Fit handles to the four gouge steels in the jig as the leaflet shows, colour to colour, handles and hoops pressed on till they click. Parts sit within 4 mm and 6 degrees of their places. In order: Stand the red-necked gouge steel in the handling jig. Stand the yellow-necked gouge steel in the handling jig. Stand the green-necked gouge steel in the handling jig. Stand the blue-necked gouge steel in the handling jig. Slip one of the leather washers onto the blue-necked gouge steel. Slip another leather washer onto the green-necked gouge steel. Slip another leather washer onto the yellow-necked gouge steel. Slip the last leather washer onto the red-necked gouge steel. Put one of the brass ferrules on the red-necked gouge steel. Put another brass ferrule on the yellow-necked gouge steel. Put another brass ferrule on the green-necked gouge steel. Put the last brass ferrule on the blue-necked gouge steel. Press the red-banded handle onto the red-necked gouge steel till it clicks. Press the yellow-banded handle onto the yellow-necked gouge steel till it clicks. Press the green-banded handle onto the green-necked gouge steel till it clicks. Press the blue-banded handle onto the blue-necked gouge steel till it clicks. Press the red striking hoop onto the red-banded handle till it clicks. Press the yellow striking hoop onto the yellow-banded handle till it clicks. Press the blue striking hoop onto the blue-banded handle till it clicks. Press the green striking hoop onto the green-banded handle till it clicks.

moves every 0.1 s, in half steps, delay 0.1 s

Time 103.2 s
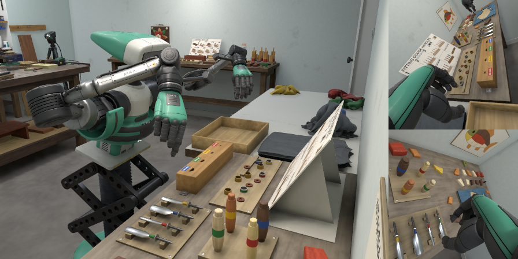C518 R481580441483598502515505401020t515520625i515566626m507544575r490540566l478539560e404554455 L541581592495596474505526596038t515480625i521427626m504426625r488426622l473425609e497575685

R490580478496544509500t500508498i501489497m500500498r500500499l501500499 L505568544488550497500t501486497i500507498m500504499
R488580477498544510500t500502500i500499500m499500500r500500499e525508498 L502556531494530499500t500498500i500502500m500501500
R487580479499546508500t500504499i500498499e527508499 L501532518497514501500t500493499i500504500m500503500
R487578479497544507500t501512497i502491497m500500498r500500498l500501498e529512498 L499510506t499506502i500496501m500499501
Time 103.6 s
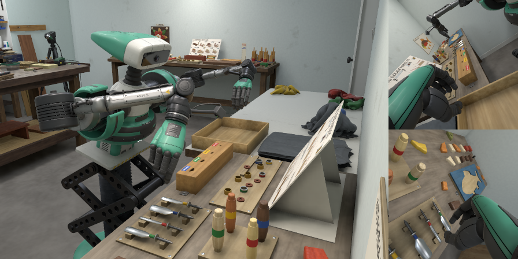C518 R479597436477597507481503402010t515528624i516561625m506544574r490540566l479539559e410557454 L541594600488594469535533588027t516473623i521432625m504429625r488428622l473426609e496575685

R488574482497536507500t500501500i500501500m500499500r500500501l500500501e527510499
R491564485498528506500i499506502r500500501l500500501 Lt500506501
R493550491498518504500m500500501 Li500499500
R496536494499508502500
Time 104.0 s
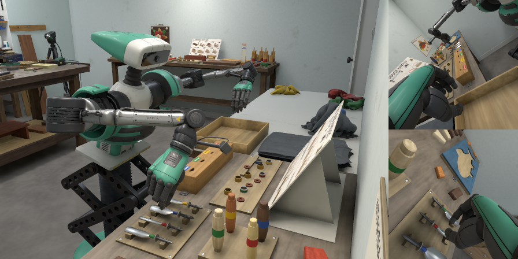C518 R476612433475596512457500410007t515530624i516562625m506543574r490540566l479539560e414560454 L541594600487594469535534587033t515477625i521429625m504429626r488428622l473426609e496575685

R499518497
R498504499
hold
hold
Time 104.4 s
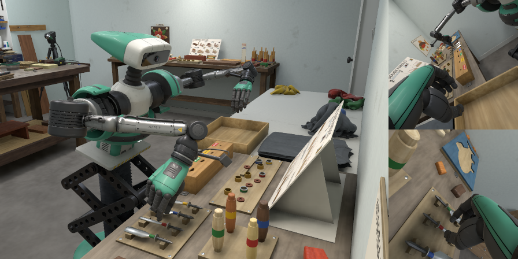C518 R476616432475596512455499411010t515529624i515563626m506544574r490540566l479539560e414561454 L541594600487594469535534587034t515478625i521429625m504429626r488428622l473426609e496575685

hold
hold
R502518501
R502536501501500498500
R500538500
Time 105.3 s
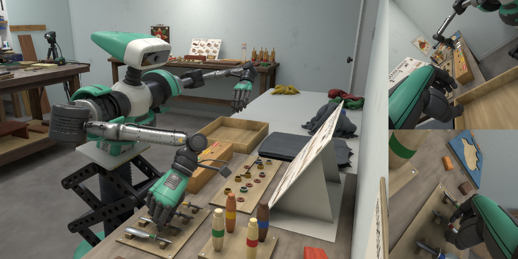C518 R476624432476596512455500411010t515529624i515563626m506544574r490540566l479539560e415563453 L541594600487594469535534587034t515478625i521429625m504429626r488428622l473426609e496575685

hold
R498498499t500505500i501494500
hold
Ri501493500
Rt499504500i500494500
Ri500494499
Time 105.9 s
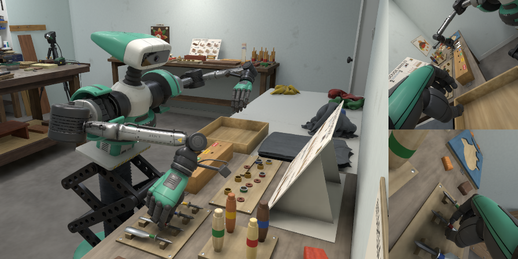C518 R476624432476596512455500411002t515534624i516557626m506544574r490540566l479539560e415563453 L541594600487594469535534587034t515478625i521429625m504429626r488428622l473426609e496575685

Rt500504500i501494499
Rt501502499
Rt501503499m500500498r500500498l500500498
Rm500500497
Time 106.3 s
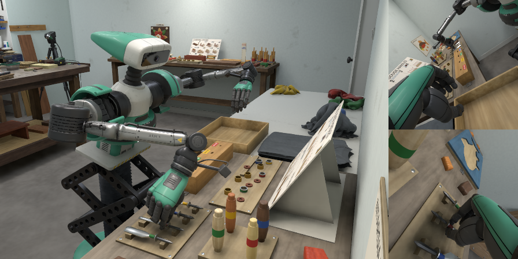C518 R476624432476596512455500411000t515535624i517554626m506544574r490540566l479539560e415563453 L541594600487594469535534587034t515478625i521429625m504429626r488428622l473426609e496575685

Rt500503499i500497499r500500497
R500494500
R500484500
R497474501m500500499l500501499
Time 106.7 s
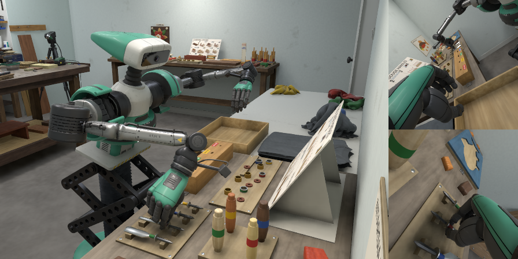C518 R476623432476596512455500411000t515534624i516554626m506544571r490540563l479539558e415563453 L541594600487594469535534587034t515478625i521429625m504429626r488428622l473426609e496575685

R494466504
R489460506
R486458507e483480504
R483460508e482474505
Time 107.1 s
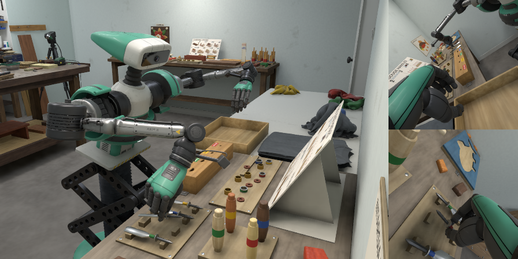C518 R475616433476596512455500411000t515534624i516554626m506544570r490540563l478540557e412561453 L541594600487594469535534587034t515478625i521429625m504429626r488428622l473426609e496575685

R480464511e480472506
R481476509e482480505
R491486505
hold
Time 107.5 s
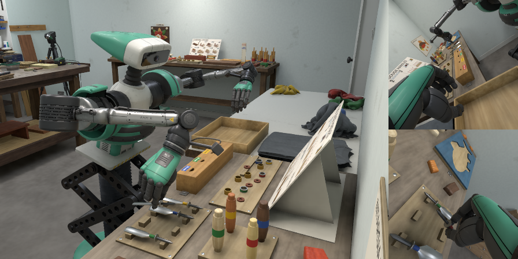C518 R471609435476596512455500411000t515534624i516554626m506544570r490540563l478540557e409556454 L541594600487594469535534587034t515478625i521429625m504429626r488428622l473426609e496576685

R500498500
hold
R499492502
R500478500e502484505
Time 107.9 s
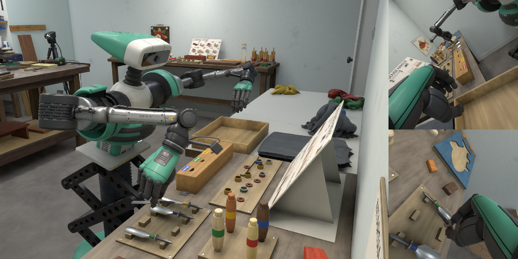C518 R471609435476596512455500411000t515534624i516554626m506544570r490540563l478540557e409556454 L541594600487594469535534587034t515478625i521429625m504429626r488428622l473426609e496576685

R507466514503496499500e502472510
R516456538508490497500e503466512
R526456559517478492500e500476509
R534462573528462486500e489488504
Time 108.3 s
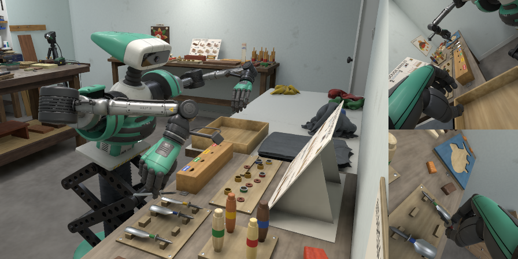C518 R473601440477596515460504408000t515534624i516554626m506544570r490540563l478540557e409550456 L541594600487594469535534587034t515478625i521429625m504429626r488428622l473426609e496575685

R535470576538452482500e485500500
R534476573541448481500e479506498
R534482573542448479500e484508497
R535484574542448479500
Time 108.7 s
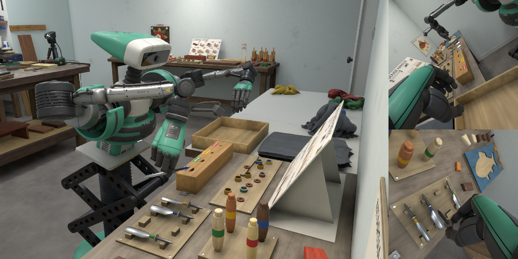C518 R481596457481593532496532405000t515534624i516554626m506544570r490540563l478540557e406551456 L541594600487594469535534587034t515478625i521429625m504429626r488428622l473426609e496576685

R535484574544446480500
R536486572544446480500
R536488572541448481500
R538490573541448481500
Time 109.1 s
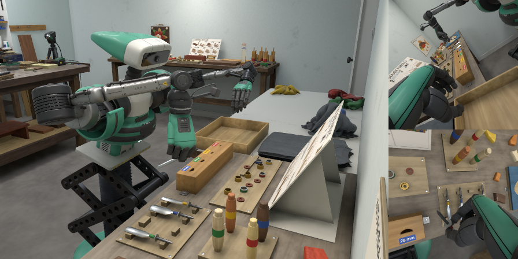C518 R488592474477583550536556425000t515535624i516554626m506544570r490540563l478540557e407553456 L541594600487594469535534587034t515478625i521429625m504429626r488428622l473426609e496576685

R537490575542448479500t502503499e520506498
R537492575544448480500e527506499
R537492575544448480500e538510499
R539494576544448480500e546514500
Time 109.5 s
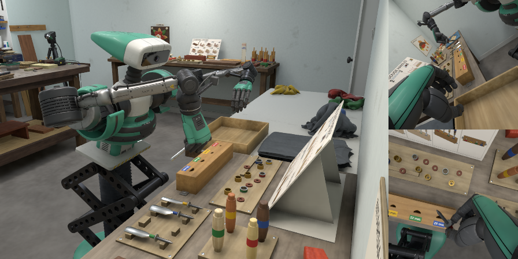C518 R495590490465570562567565464000t516535624i516554626m506544570r490540563l478540557e413554455 L541594600487594469535534587034t515478625i521429625m504429626r488428622l473426609e496575685

R540494578542448479500
R540494578542448479500
R538496578544448480500
R540498578544450480500
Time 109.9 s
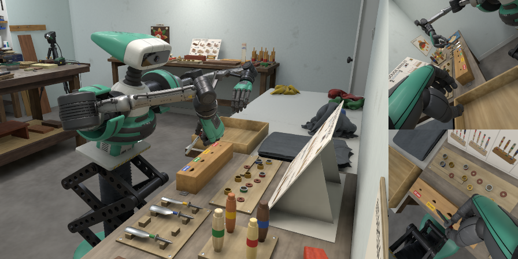C518 R504588509447556564581556519000t516535624i516554626m506544570r490540563l478540557e427559457 L541594600487594469535533587034t515478625i521429625m504429626r488428622l473426609e496576685

R539498580541450481500e586546522
R538500582541448481500e598568531
R538502582541448481500e605584545
R538504582543448482500e606586563
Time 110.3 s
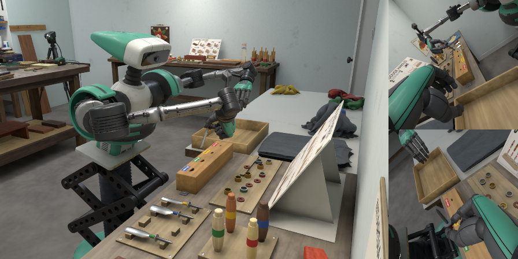C518 R511587524432548556573536558000t516535624i516554626m506544570r490540563l478540557e448572464 L541594600487594469535533587034t515478625i521429625m504429626r488428622l473426609e496576685

R539502585541450481500e601564583
R540508589538452482500e597550603
R534516582530462487500e578540602
R525528563518478495500
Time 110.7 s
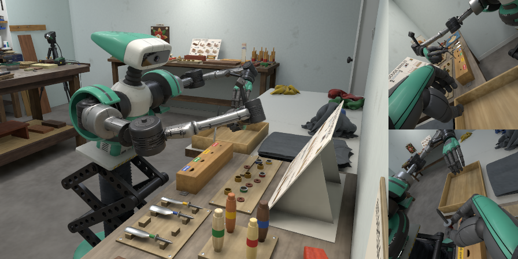C518 R519588541420544542549506587000t516535624i516554626m506544570r490540563l478540557e468583484 L541594600487594469535533587034t515478625i521429625m504429626r488428622l473426609e496575685

R515524535507492499500t499502500
R505510513
hold
Rt501504499
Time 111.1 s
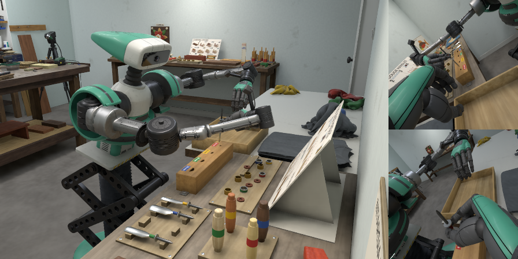C518 R522592548418543539544501590000t515534624i516554626m506544570r490540563l478540557e471585489 L541594600487594469535534587034t515478625i521429625m504429626r488428622l473426609e496575685

R500500500
R501502498
R502506496
R502508496
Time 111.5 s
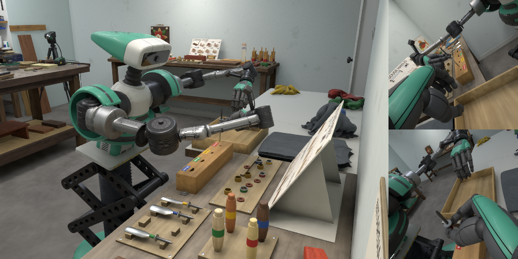C518 R522592548418543539544501590000t515535624i516554626m506544570r490540563l478540557e471585489 L541594600487594469535534587034t515478625i521429625m504429626r488428622l473426609e496575685

R502510496
hold
R501502498
R500500500
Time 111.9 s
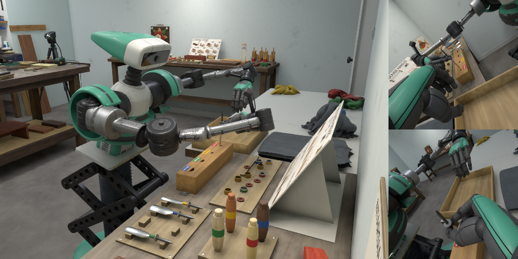C518 R522594547418543539544501590000t515535624i516554626m506544570r490540563l478540557e471586489 L541594600487594469535534587034t515478625i521429625m504429626r488428622l473426609e496575685

hold
hold
R501502503
R501504503
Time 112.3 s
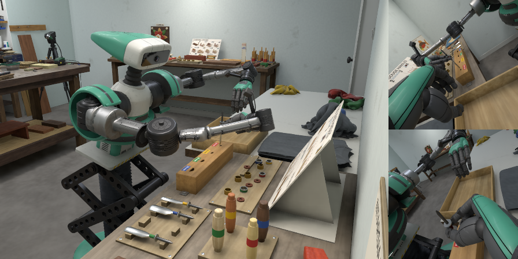C518 R522594547418543539544501590000t515535624i516554626m506544570r490540563l478540557e471586490 L541594600487594469535534587034t515478625i521429625m504429626r488428622l473426609e496575685

R501508503
R499508502
R499510502
R500510500
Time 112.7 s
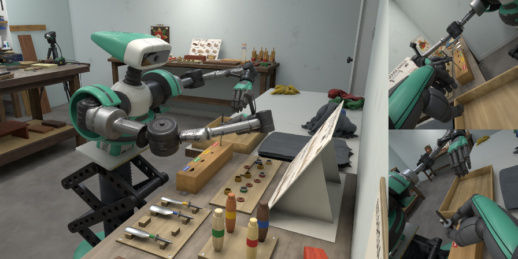C518 R523596548418543539544501590000t515535624i516554626m506544570r490540563l478540557e471587490 L541594600487594469535534587034t515478625i521429625m504429626r488428622l473426609e496575685

hold
hold
hold
R496510500497502497500
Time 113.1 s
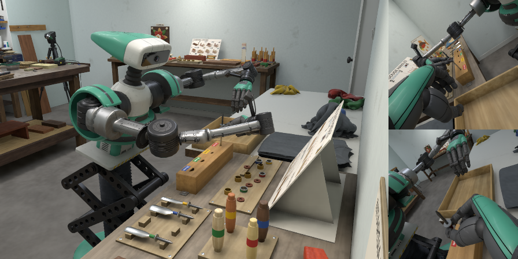C518 R523597548418543539544501590000t515535624i516554626m506544570r490540563l478540557e471587490 L541594600487594469535534587034t515478625i521429625m504429626r488428622l473426609e496575685

R495522502495504496500
R495532502495504496500
R497536501497504497500
R497532501
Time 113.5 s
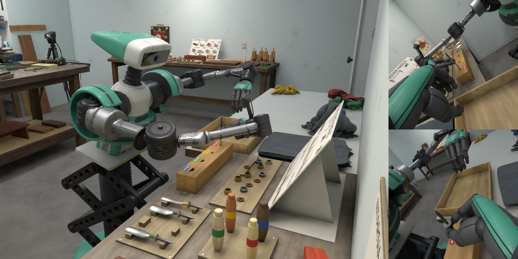C518 R522603548421546540546503589000t515535624i516554626m506544570r490540563l478540557e469590487 L541594600487594469535534587034t515478625i521429625m504429626r488428622l473426609e496575685

R499522502
R500512500498500499500
hold
hold
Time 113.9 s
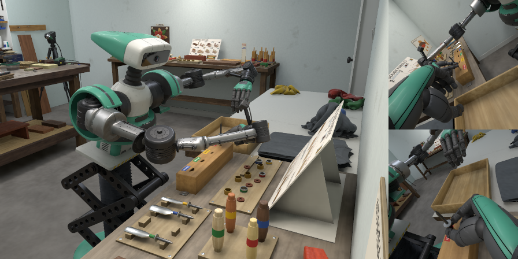C518 R522607548421547540547503588000t515535624i516554626m506544570r490540563l478540557e469591487 L541594600487594469535534587034t515478625i521429625m504429626r488428622l473426609e496575685

hold
Rt500501500i500499500
Rt500499500i500499500
Ri500501500
Rt500498500i500501500
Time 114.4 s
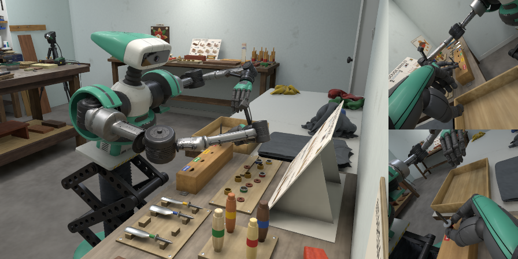C518 R522607548421547540547503588000t515534624i516554626m506544570r490540563l478540557e469591487 L541594600487594469535534587034t515478625i521429625m504429626r488428622l473426609e496575685

Rt500498500i500503500
Rt500497500i499506501
Rt500496500i498514500m500500502r500500501l500500501
Rt500498500i498516499m500500503r500500502
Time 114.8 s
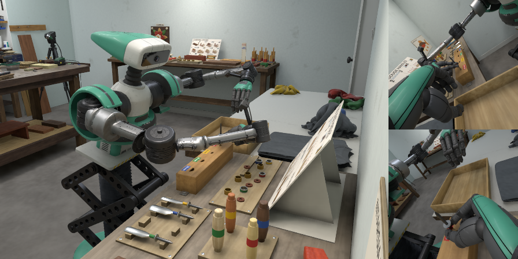C518 R522607548421547540547503588004t515531624i516555627m506544570r490540563l478540557e469591487 L541594600487594469535534587034t515478625i521429625m504429626r488428622l473426609e496575685

Rt500501500i499506498l500500502
Ri500499499m500500502r500500502
Rt500502500i500496500
Rl501499501
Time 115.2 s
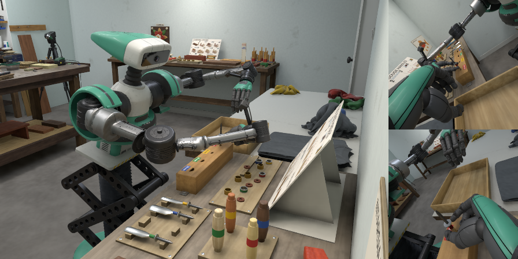C518 R522607548421547540547503588008t515531624i515564625m506544574r490540565l478540559e469591487 L541594600487594469535534587034t515478625i521429625m504429626r488428622l473426609e496575685

Ri500498500r500500501
hold
hold
R519492491t500498500i500502500e514482517
R535484476499502502500e521470531
